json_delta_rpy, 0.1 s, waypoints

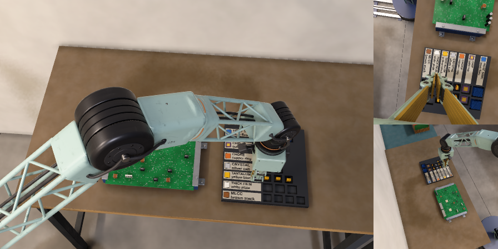R 461 -816 958, -1 3 -100, 100 -1 -1, 3. Base. Camera -82 -637 2223, 49 4 -87, 7 -100 -1

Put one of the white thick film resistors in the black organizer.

{"arm": {"position": {"x": -6.9, "y": -47.0, "z": -20.4}, "rotation": {"roll": -1.4, "pitch": -0.5, "yaw": 0.0}, "grip": 0.00}, "base": {"forward": 0.2, "left": -0.1, "turn_left": 0.0}}
